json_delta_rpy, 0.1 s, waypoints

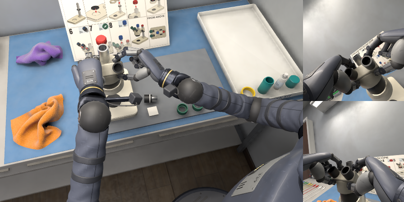R 590 42 1052, 63 66 -41, 73 -33 60, 32, tips 15 23 124, 24 69 125, 5 69 125, -10 43 56, -22 41 51. L 619 107 1053, 54 -26 -80, -73 33 -60, 31, tips 15 -23 124, 24 -70 125, 7 -70 125, -10 -42 56, -22 -42 51. Base. Camera 158 287 1671, 39 -34 -86, -63 -78 2

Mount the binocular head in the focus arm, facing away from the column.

{"right": {"position": {"x": -0.8, "y": -1.4, "z": -20.8}, "rotation": {"roll": 0.7, "pitch": -0.2, "yaw": 0.0}, "grip": 0.19, "thumb": {"thumb_x": 4.2, "thumb_y": 39.8, "thumb_z": -16.3}, "index": {"index_x": -2.8, "index_y": -21.6, "index_z": -7.5}, "middle": {"middle_x": -0.4, "middle_y": -18.0, "middle_z": -7.2}, "ring": {"ring_x": -0.1, "ring_y": -0.6, "ring_z": 0.1}, "little": {"little_x": 0.4, "little_y": 0.0, "little_z": -0.1}}, "left": {"position": {"x": -0.8, "y": 0.1, "z": -20.8}, "rotation": {"roll": 0.7, "pitch": -0.3, "yaw": -0.2}, "grip": 0.18, "thumb": {"thumb_x": 4.2, "thumb_y": -40.6, "thumb_z": -17.2}, "index": {"index_x": -2.9, "index_y": 21.7, "index_z": -7.0}, "middle": {"middle_x": -1.4, "middle_y": 21.0, "middle_z": -9.0}, "ring": {"ring_x": 0.5, "ring_y": 1.2, "ring_z": 1.2}, "little": {"little_x": 0.8, "little_y": 1.3, "little_z": 1.2}}}
